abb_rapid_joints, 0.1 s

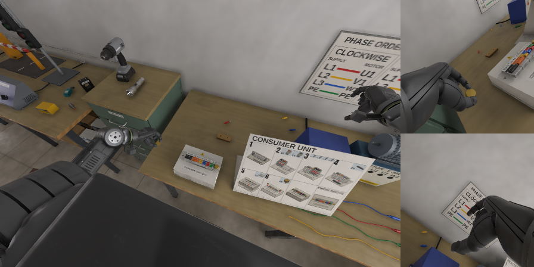R joints 73 69 -71 119 32 -57 64, 584 -273 1193, 46 0 -89, 89 0 46, 42, tips 13 2 104, 13 77 105, 5 37 63, -8 34 56, -18 33 50. L joints -31 38 22 117 70 -52 -22, 370 338 932, 10 -25 -96, -94 29 -17, 7, tips 13 -26 104, 14 -53 105, 6 -38 53, -9 -36 47, -18 -35 43. Torso joints 847. Base. Head 22 55. Camera 119 27 1506, 53 21 -82, 37 -93 0
T_ROB_R: MoveAbsJ [73.1,69.0,-70.8,119.3,31.8,-56.8,63.9], vmax, fine, tool0;
T_ROB_R: g_MoveTo 42.0;
T_ROB_R: Set_thumb [12.9,2.1,104.3];
T_ROB_R: Set_index [12.8,76.7,104.9];
T_ROB_R: Set_middle [5.2,36.8,62.7];
T_ROB_R: Set_ring [-7.9,33.5,55.8];
T_ROB_R: Set_little [-18.1,33.0,50.5];
T_ROB_L: MoveAbsJ [-31.1,37.8,21.5,116.9,70.0,-51.6,-21.9], vmax, fine, tool0;
T_ROB_L: g_MoveTo 7.3;
T_ROB_L: Set_thumb [13.1,-25.7,104.2];
T_ROB_L: Set_index [13.6,-53.2,104.9];
T_ROB_L: Set_middle [5.9,-38.0,52.9];
T_ROB_L: Set_ring [-8.6,-36.1,47.3];
T_ROB_L: Set_little [-17.9,-34.7,43.0];
Set_torso [846.8];
Set_base [0.0,0.0,0.0];
Set_head [21.9,55.0];

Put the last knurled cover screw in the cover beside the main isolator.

T_ROB_R: g_MoveTo 41.6;
T_ROB_R: Set_thumb [12.9,2.7,104.8];
T_ROB_R: Set_middle [5.2,36.8,62.8];
T_ROB_R: Set_ring [-7.9,33.5,55.9];
T_ROB_R: Set_little [-18.0,33.0,50.6];
T_ROB_L: MoveAbsJ [-25.4,34.8,17.0,112.4,71.3,-53.8,-10.4], vmax, fine, tool0;
T_ROB_L: g_MoveTo 0.0;
T_ROB_L: Set_thumb [14.6,-35.3,101.3];
T_ROB_L: Set_index [14.8,-44.1,102.0];
T_ROB_L: Set_middle [5.9,-38.0,52.8];
T_ROB_L: Set_ring [-8.9,-35.5,46.8];
T_ROB_L: Set_little [-17.6,-34.7,43.1];
Set_base [0.0,0.1,0.0];
